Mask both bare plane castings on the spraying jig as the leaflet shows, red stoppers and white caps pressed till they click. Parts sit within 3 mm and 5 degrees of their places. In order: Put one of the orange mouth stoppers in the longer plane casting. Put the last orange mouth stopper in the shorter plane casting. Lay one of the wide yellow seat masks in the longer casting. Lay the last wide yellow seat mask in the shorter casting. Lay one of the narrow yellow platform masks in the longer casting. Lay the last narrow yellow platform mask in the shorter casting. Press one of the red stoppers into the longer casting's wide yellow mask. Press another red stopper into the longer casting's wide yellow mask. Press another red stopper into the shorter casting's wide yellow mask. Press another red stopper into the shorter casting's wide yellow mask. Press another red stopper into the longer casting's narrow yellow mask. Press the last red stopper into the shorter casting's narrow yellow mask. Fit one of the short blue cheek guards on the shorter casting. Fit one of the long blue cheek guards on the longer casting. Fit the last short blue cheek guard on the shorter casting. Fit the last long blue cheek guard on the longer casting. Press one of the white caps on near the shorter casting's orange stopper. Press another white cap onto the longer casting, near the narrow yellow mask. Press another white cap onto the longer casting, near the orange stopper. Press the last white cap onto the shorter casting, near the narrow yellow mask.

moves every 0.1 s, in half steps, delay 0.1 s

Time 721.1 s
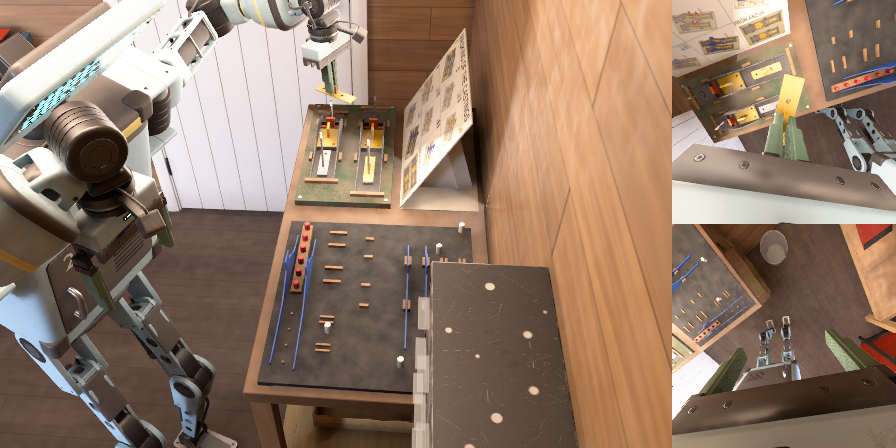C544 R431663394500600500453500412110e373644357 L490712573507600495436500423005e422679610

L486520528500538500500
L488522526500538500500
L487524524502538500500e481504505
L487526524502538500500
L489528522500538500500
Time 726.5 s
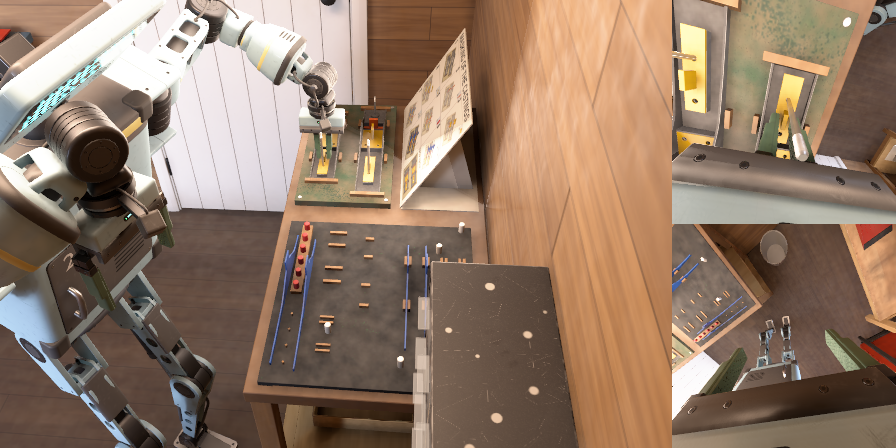C544 R431663394500600500453500412110e373644357 L482771588499600491401499511015e417683612

L500426500500498500500
L500412500502492500500e474492504
L499414496502488500500e476496504
L498426488502484500500e484496502
L496440476502482502500e494496501
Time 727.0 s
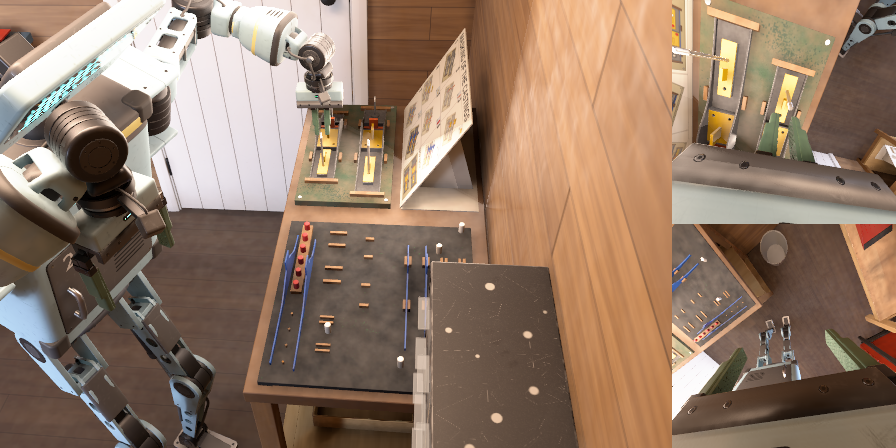C544 R431663394500600500453500412110e373644357 L482751588500600493400500504015e410680613

L496456460502482502500
L494472444502480500511
L490488431502478500500
L488502419502474502500
L486516409502472502500
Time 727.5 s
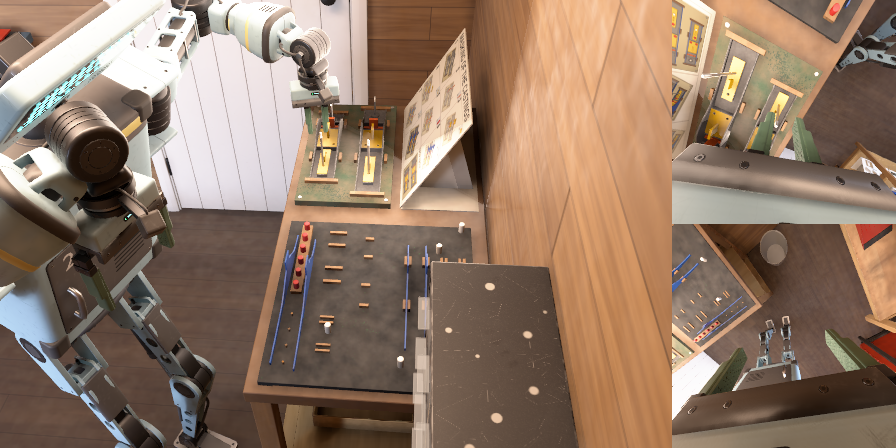C544 R431663394500600500453500412110e373644357 L480742574501600495401500485026e411679613

L487524401502470502500e553516490
L485528399502468502500e562522485
L485528399504468501500e570524481
L485528399504468501500
L487526399502468500500
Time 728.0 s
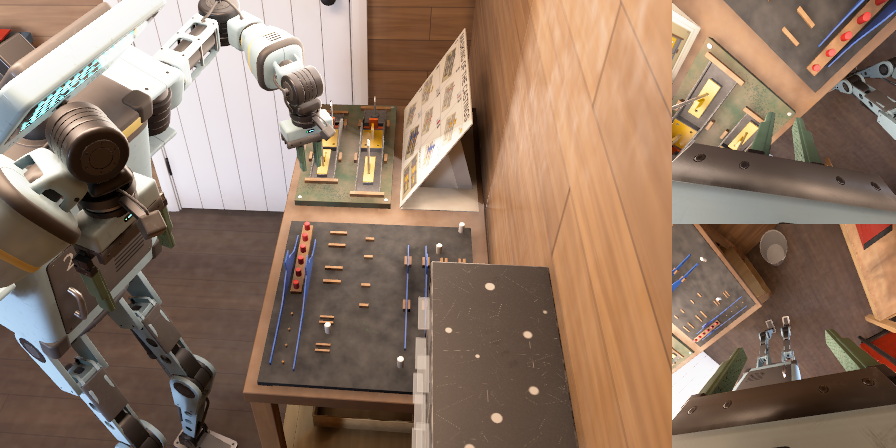C544 R431663394500600500453500412110e373644357 L476749547501600499410500457026e427683609

L485532399502470502500
L486534405500474502500
L488538417500484502500
L490542435500492500500
L494546462
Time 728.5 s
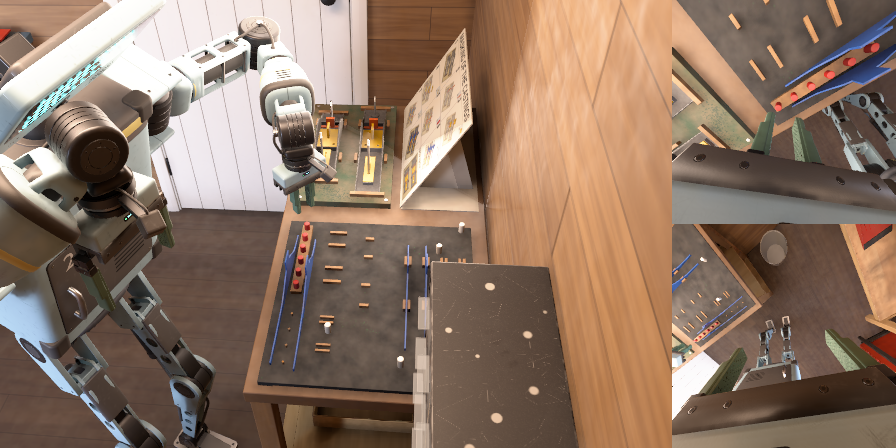C544 R431663394500600500453500412110e373644357 L472758522500600501421500439026e449693597

L498546484
L499536496
L500524500
hold
hold
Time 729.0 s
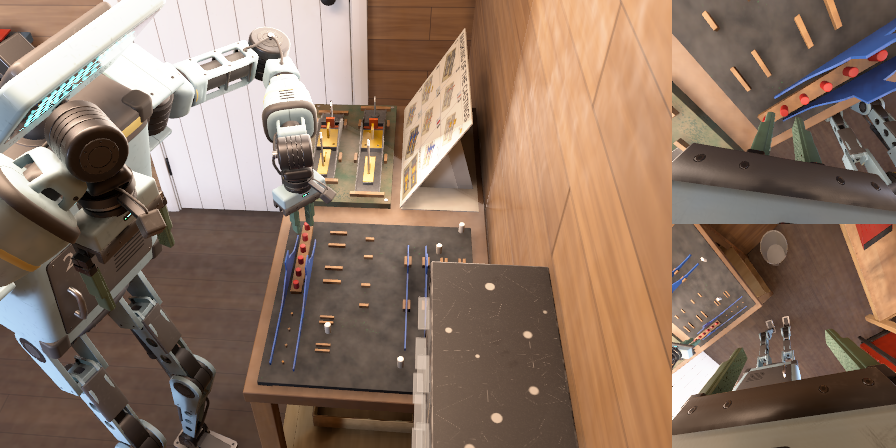C544 R431663394500600500453500412110e373644357 L471768519500600501421500438026e454698592

L500500500
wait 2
L500510500
L500522500
L500532500
L502536500
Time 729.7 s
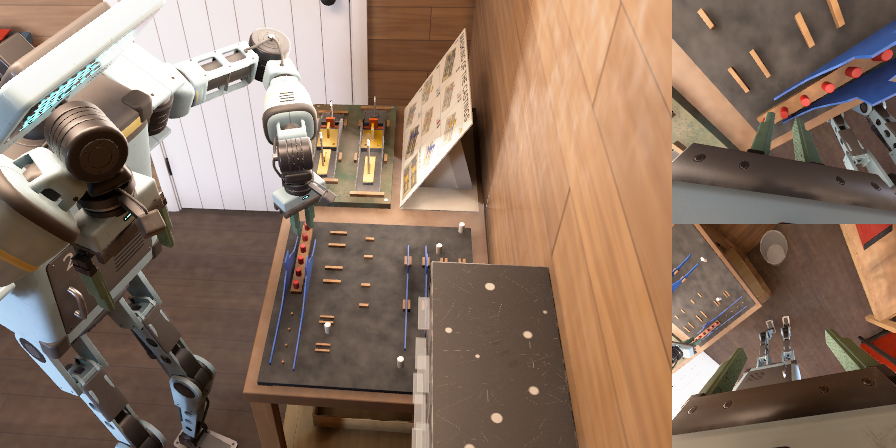C544 R431663394500600500453500412110e373644357 L471770519500600500421500438026e454698592

L500528500
L500518500
L500508500
L500504500
hold
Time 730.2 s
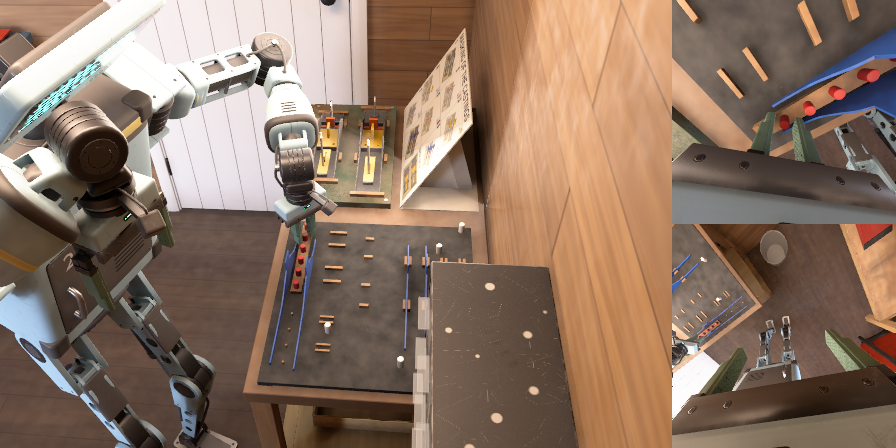C544 R431663394500600500453500412110e373644357 L471776519500600500421500438026e454701591

hold
L500500500500500500474
hold
hold
hold
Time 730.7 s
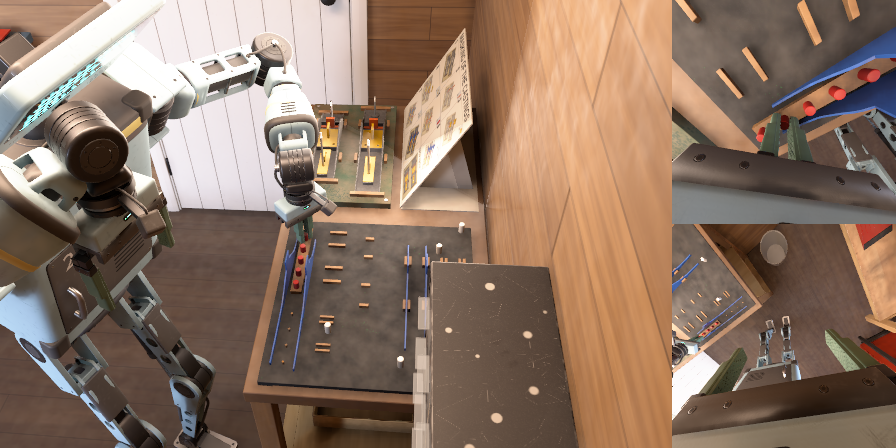C544 R431663394500600500453500412110e373644357 L471777519500600500421500438012e454701591

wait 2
L500486500
L500472502
L506460511500498500500
L513452522500496502500
L522454539500492502500
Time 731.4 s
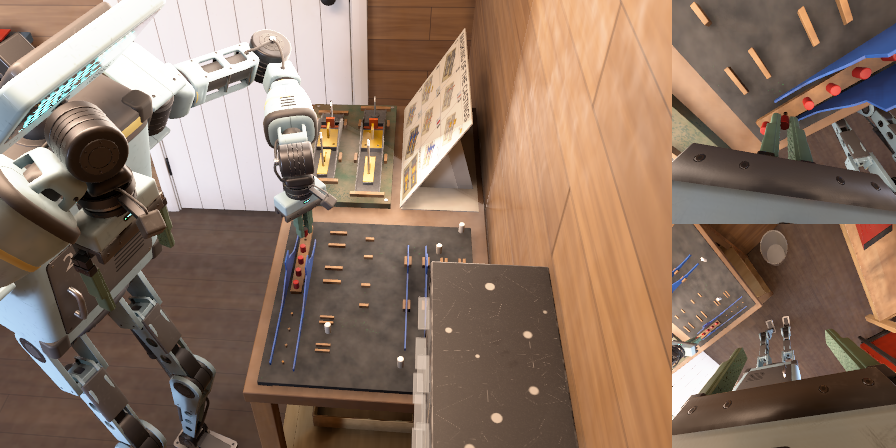C544 R431663394500600500453500412110e373644357 L472772520500600500422500438012e453699592

L531460556500488500500
L539468573500480500500
L547474586500474500500
L550480594500472500500
L550486594502470500500
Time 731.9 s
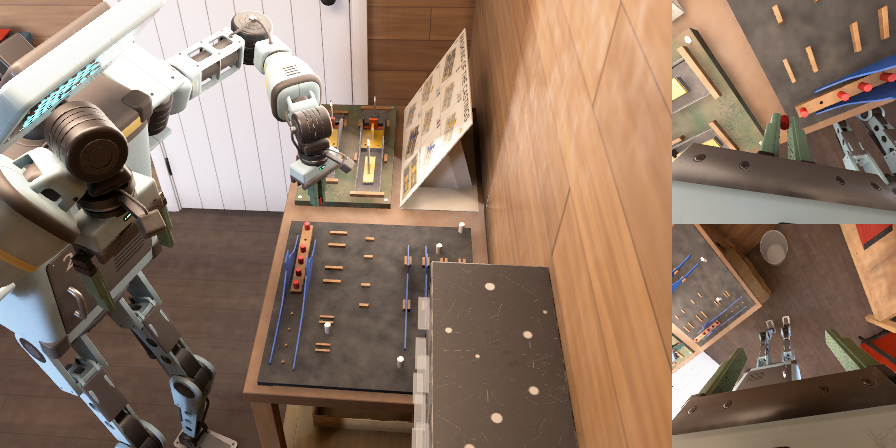C544 R431663394500600500453500412110e373644357 L481761536499600500432500427012e443690601

L553490595502470500500
L553494595500470500500
L553496595500470500500e481496511
L553498595502470500500e491502505
L553500597502470498500e496502503
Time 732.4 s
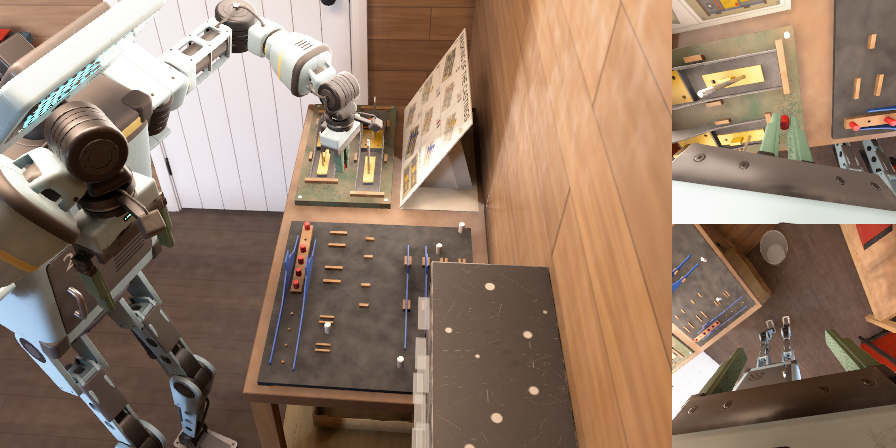C544 R431663394500600500453500412110e373644357 L496759562499600500455500411012e435686605

L553502595500470498500
L550508594500470500500
L550512594502472500500
L547518584502478500500
L541524573502484500500
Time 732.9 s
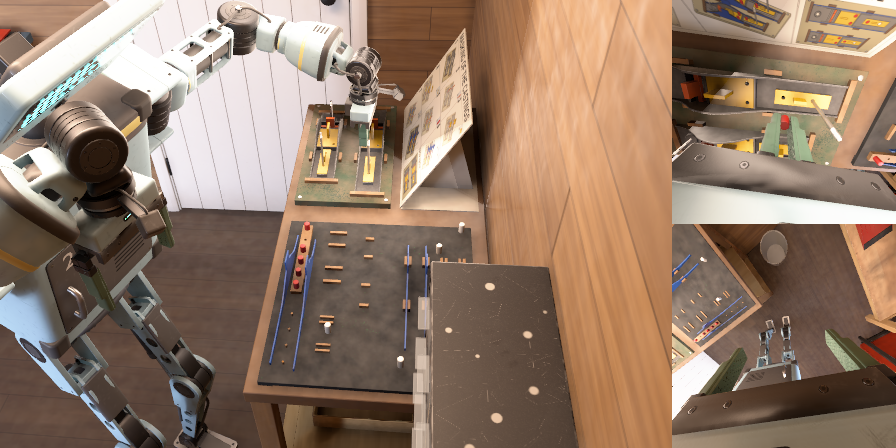C544 R431663394500600500453500412110e373644357 L510760588499600500481500402012e437687604

L530532554502490500500
L522536537
L513532518
L505524505
L500512500500500498500
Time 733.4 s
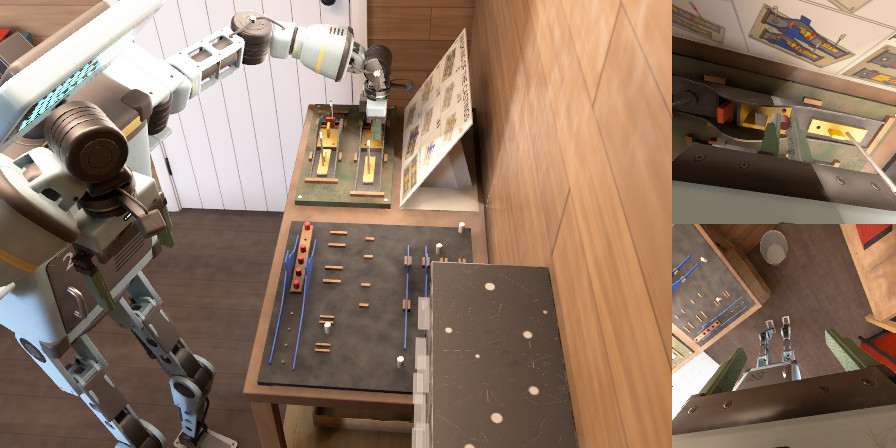C544 R431663394500600500453500412110e373644357 L517768601499600501489501401011e444691600

hold
hold
hold
hold
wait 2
L500504500
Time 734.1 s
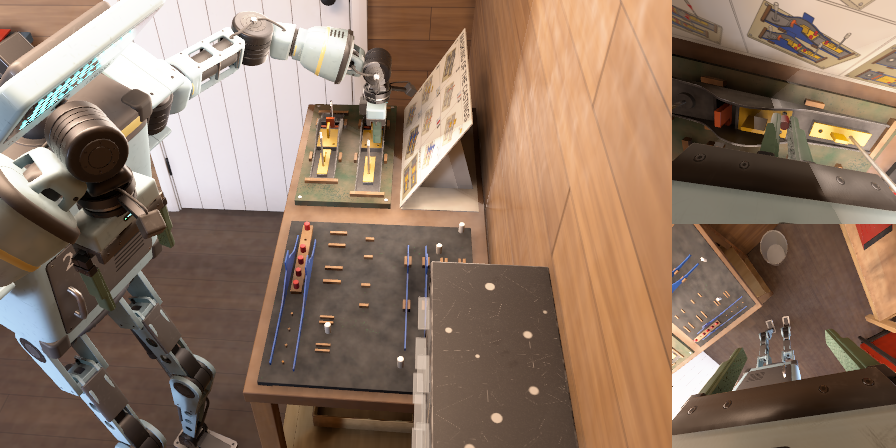C544 R431663394500600500453500412110e373644357 L517770601499600501489500401011e444692600

L500508500
L500512498
L500512498
L500512500
L500510502
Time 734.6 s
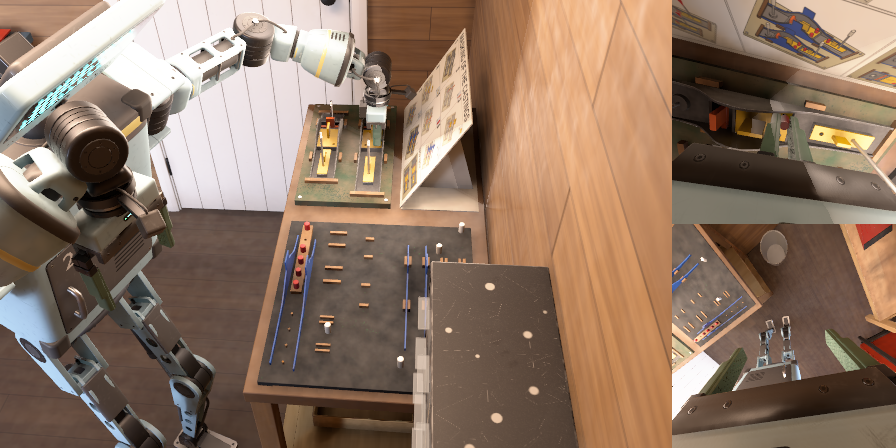C544 R431663394500600500453500412110e373644357 L517772601499600501489500401011e445692600

hold
hold
L500500500
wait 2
L500504500
L500510500
L500512500
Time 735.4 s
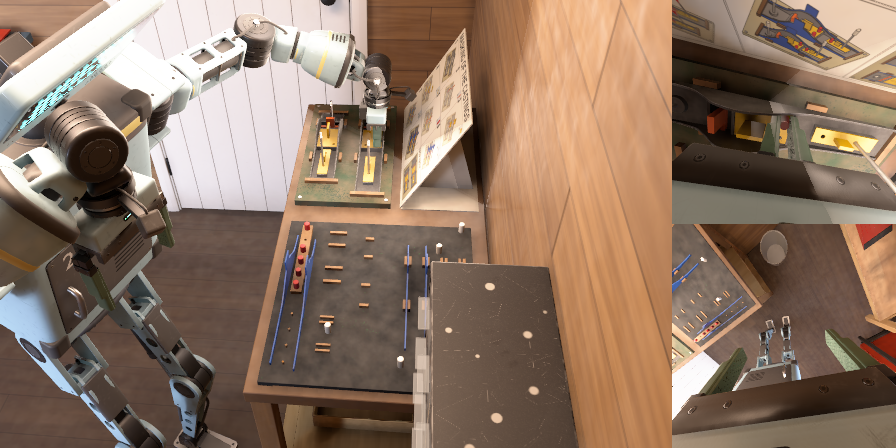C544 R431663394500600500453500412110e373644357 L517773601499600501489500401011e445693599

L500518500
L500522500
L502502502500500500500
L502502500500500502500
hold
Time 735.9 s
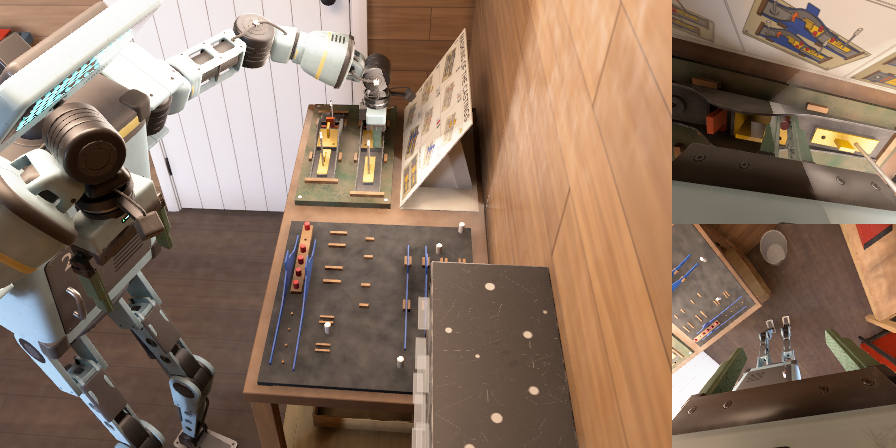C544 R431664394500600500453500412110e373644357 L517774601500600501490501401011e445693599

hold
hold
hold
hold
L502498498
L502496498
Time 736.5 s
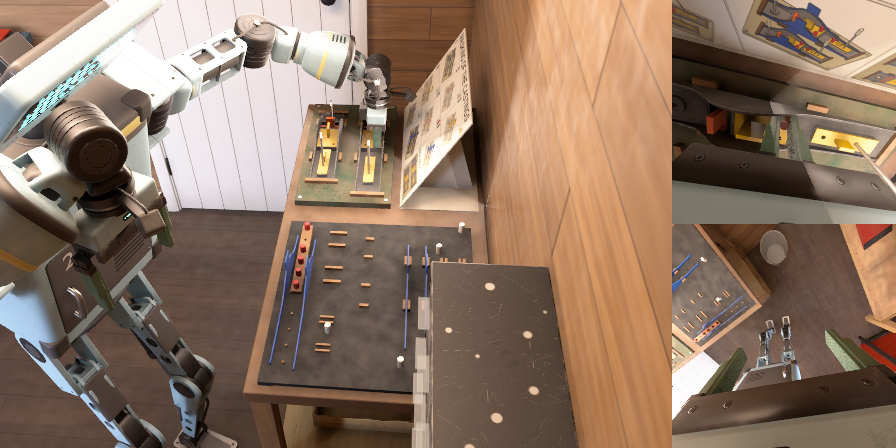C544 R431663394500600500453500412110e373644357 L517774601499600501490501401011e445693599

hold
hold
L502498500500500500510
L502500500500500500507
hold
hold
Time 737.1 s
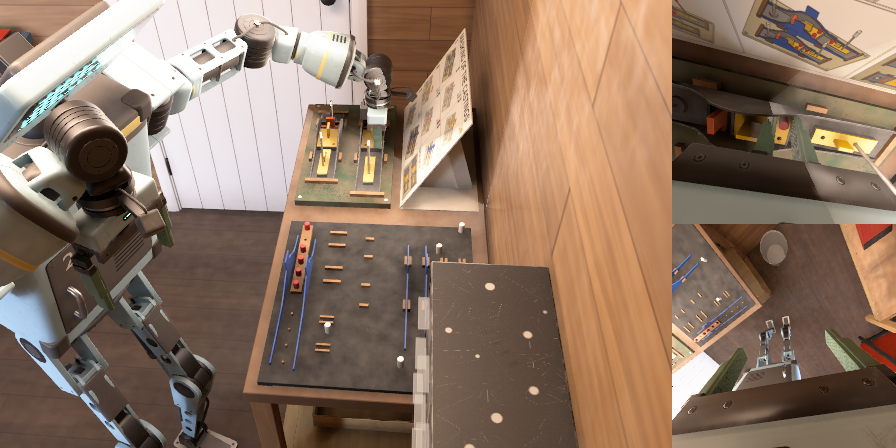C544 R431663394500600500453500412110e373644357 L518773601499600501490501401018e445693599

L498498500
L498494500
L500486500
L500476498
L499456496
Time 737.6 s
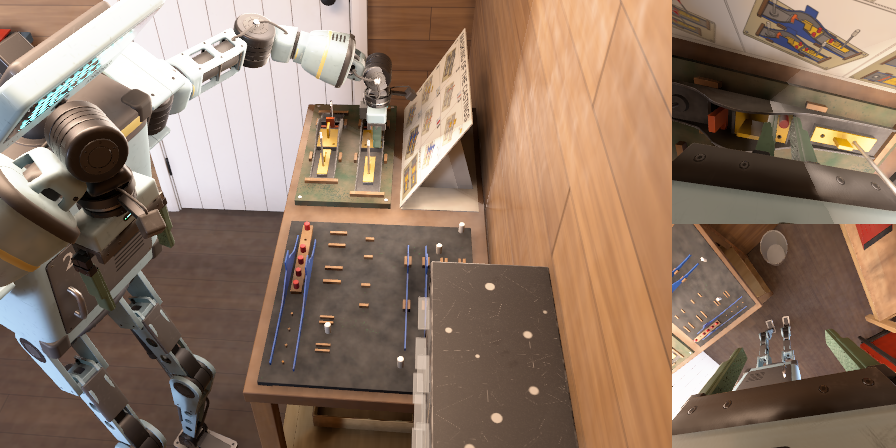C544 R431663394500600500453500412110e373644357 L517772601499600501490501401018e445692600

L495440493
L487438482
L481442468
L475454457
L468464446500502500507
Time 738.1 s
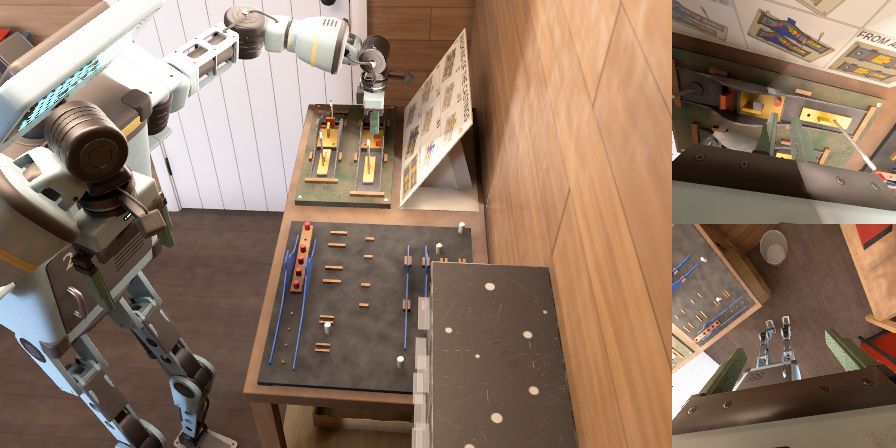C544 R431663394500600500453500412110e373644357 L515758597499600501490501401018e440688603

L462474435
L456482426
L449490415
L444498407498500500500
L443504401
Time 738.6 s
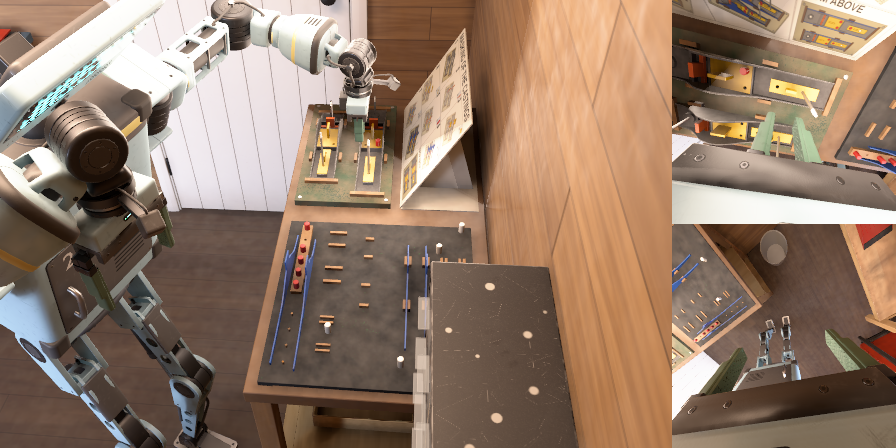C544 R431663394500600500453500412110e373644357 L504751579500600501489501401025e433684606

L443510403498502500500
L443514403
L443516403
L443520403
L446524407
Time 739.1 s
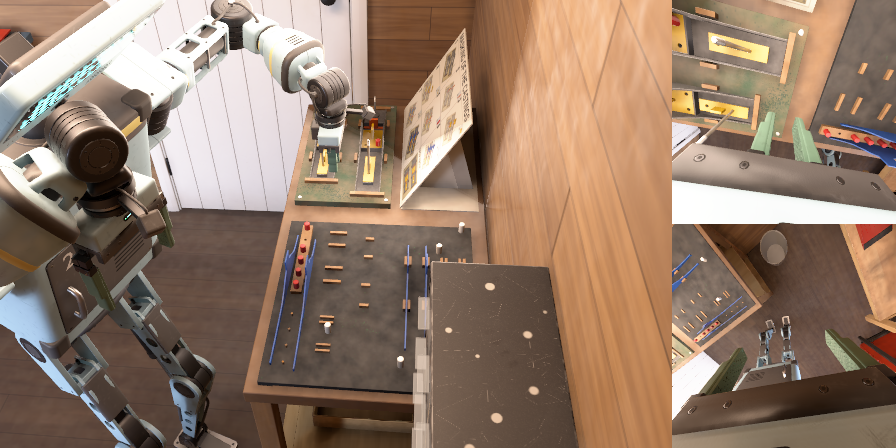C544 R431663394500600500453500412110e373644357 L488754552501600501488501401025e434685606

L448530413
L452536420
L463540439
L473542457
L487534478
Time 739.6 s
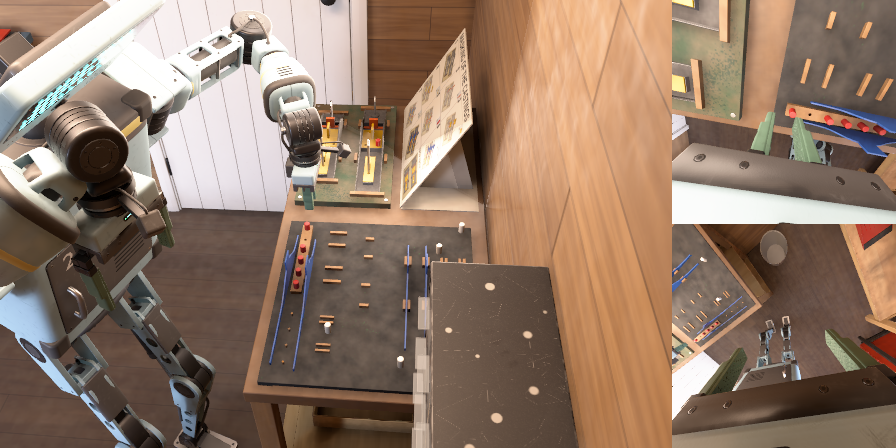C544 R431663394500600500453500412110e373644357 L475762531500600500488500401025e445692600

L495522491
L500512498
hold
L500500500
hold
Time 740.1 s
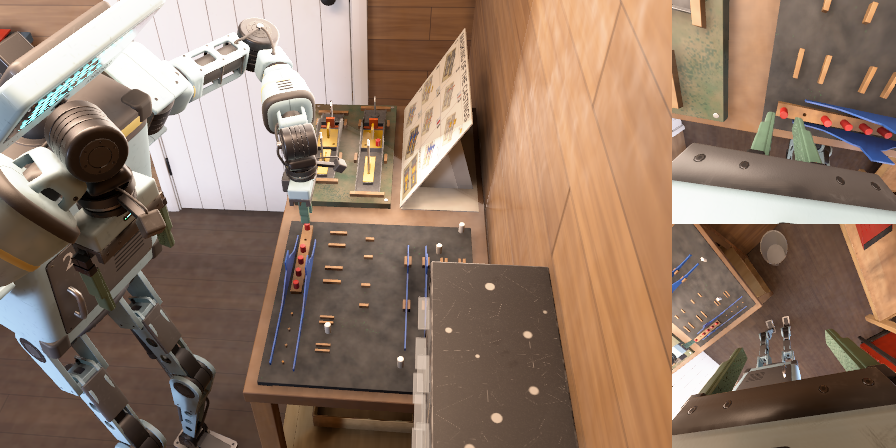C544 R431663394500600500453500412110e373644357 L473768527500600500488500401025e447695598

hold
L500510500
L500522500
L500534500
L502536500
L500530500
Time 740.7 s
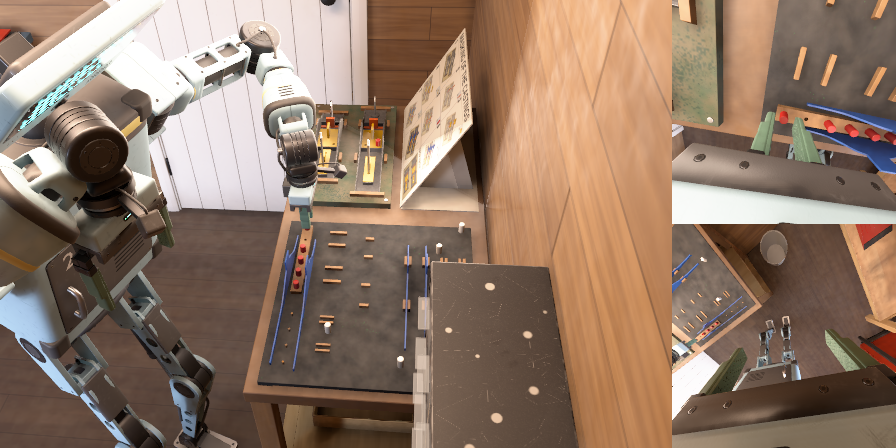C544 R431663394500600500453500412110e373644357 L473773527500600500488500401025e448696597

L500520500
hold
hold
hold
L500500500500502502474
hold
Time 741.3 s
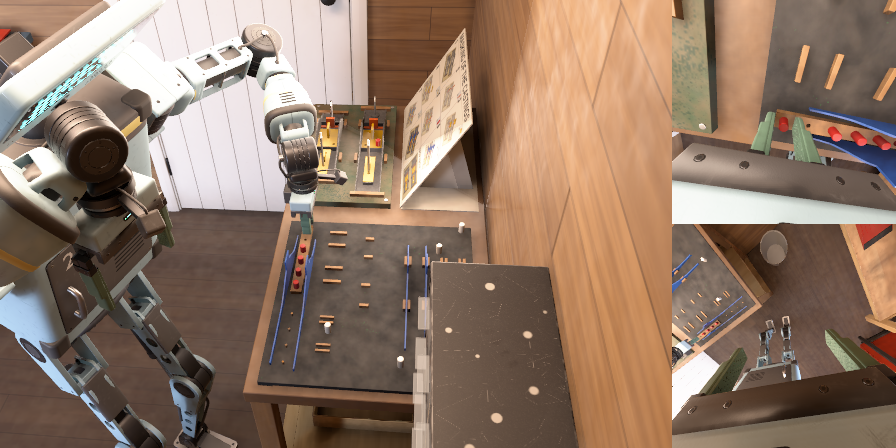C544 R431663394500600500453500412110e373644357 L473776527500600500488500401025e448698596

L500500500500500500500
hold
hold
hold
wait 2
L500486500
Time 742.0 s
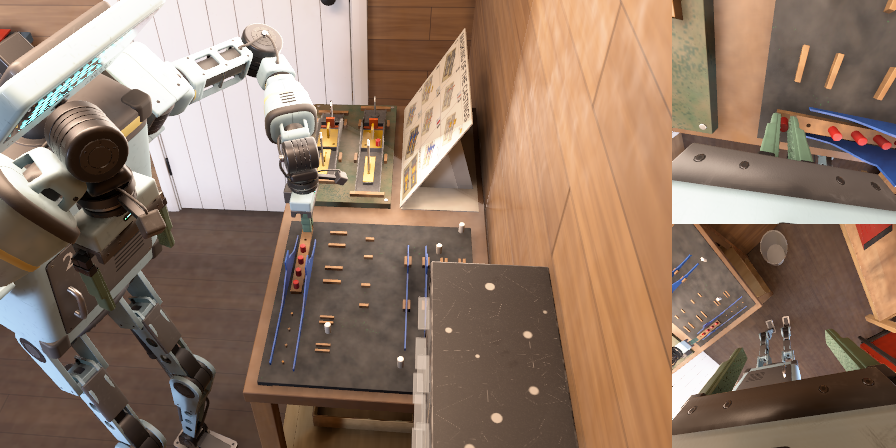C544 R431663394500600500453500412110e373644357 L473776527500600500488500401011e449698596

L500472502
L505458509
L511452523
L520452539
L527458557
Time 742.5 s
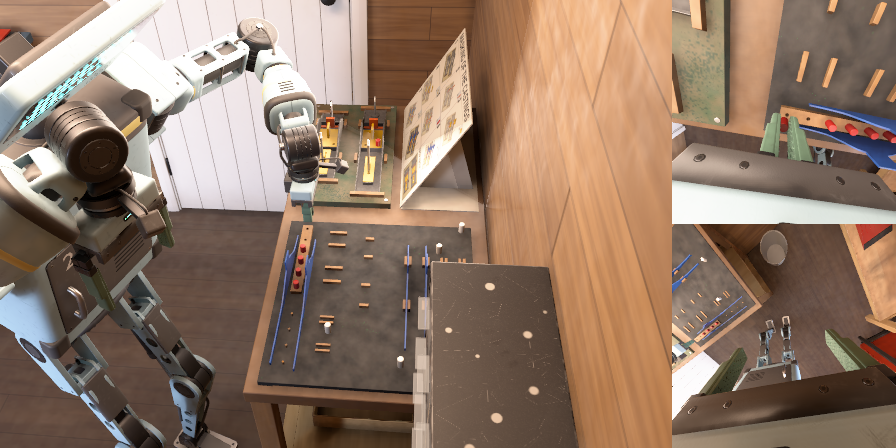C544 R431663394500600500453500412110e373644357 L474768530500600500487500401011e446694599

L535468572
L541474585
L546480594
L549486600500498500500
L550490602
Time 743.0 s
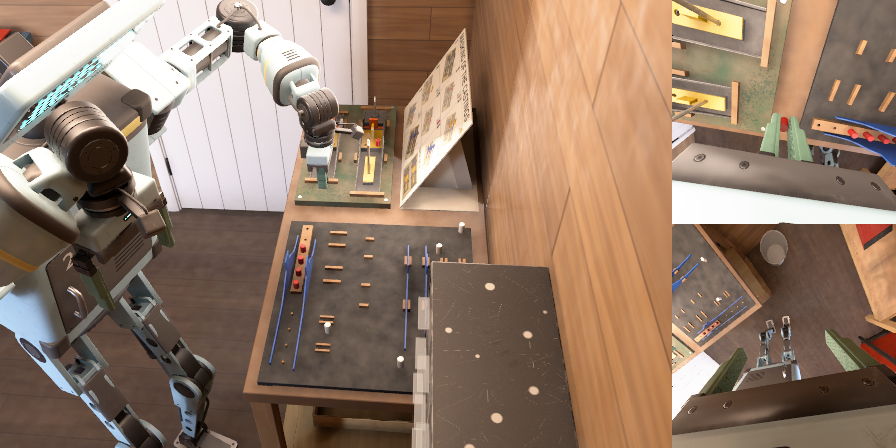C544 R431663394500600500453500412110e373644357 L484760549499600500487500401011e435684605

L550494602e479492509
L550498602
L550500602
L549506600502498500500
L549512598
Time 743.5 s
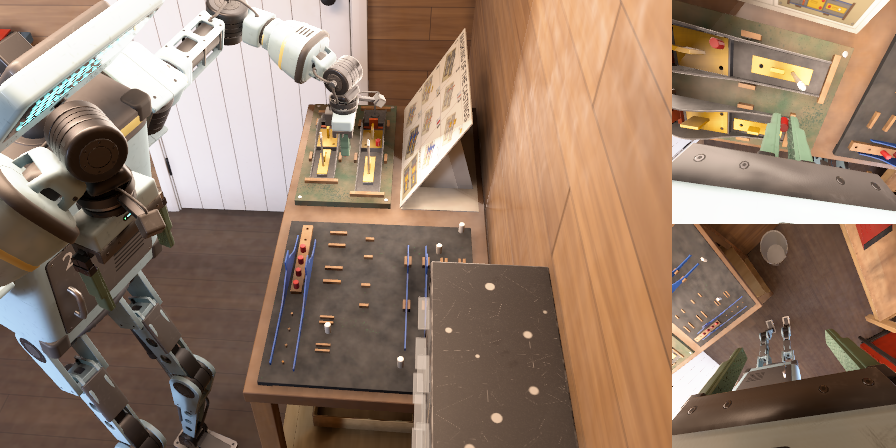C544 R431663394500600500453500412110e373644357 L498758577499600500488500401011e431682607

L544518589
L538526577
L527532557
L518536536
L509532517
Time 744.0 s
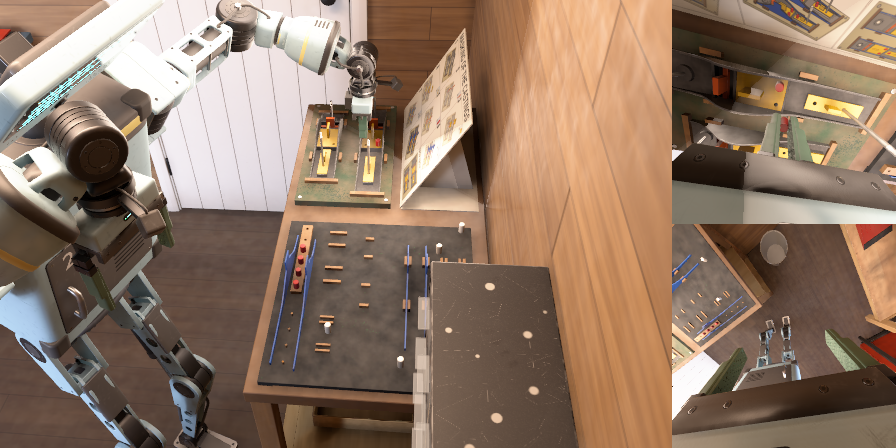C544 R431663394500600500453500412110e373644357 L509764599499600500489500401011e436686605

L505524505
L502512502
L500504500
hold
hold
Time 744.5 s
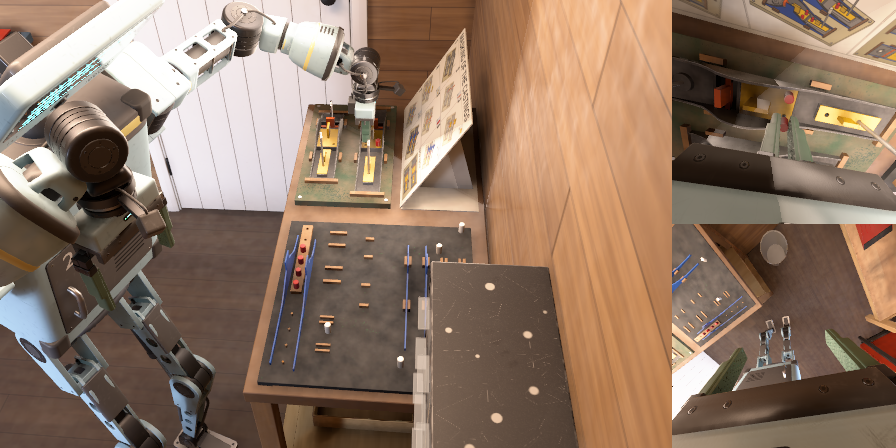C544 R431663394500600500453500412110e373644357 L510769602499600500489500401011e438687604

hold
L500502500
L500506500
L498510498
L498512498
L500512500
L500512500
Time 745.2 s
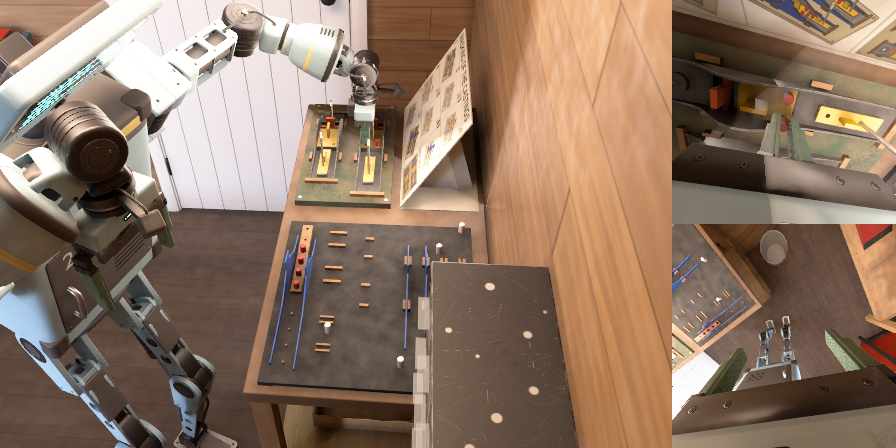C544 R431663394500600500453500412110e373644357 L510771601499600501489500401011e438688604

L500508500
L500500500
hold
hold
hold
